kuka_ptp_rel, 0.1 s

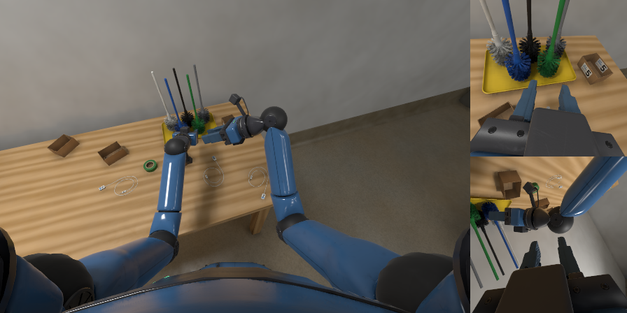R joints -15 22 113 54 -94 160, 522 86 1162, 15 87 -47, -90 32 30, 32. L joints -1 13 95 1 -52 -1, 697 202 987, 84 -3 -55, -4 -100 0, 40. Torso joints 726. Base. Head 0 55. Camera 102 0 1641, 57 0 -82, 0 -100 0

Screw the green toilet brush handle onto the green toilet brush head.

R: PTP_REL {A1 0.01, A2 0.02, A3 -0.05, A4 0.01, A5 0.01, A6 -0.02}
L: PTP_REL {A1 -0.04, A2 -1.68, A3 3.17, A4 -0.06, A5 -1.50, A6 0.08}
